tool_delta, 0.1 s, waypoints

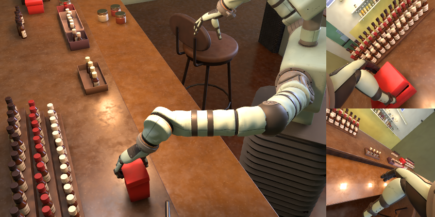R 175 628 1178, 0 100 0, -92 0 40, 81, tips 13 -10 103, 18 89 104, 3 90 105. L -91 782 631, 6 99 10, 93 -9 34, 64, tips 13 0 105, 18 -76 105, 3 -77 105. Camera 986, 0 65 76, 100 0 0

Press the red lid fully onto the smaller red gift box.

R501499500500500500500 L501501502501499501485t501485501i500511500m500505500
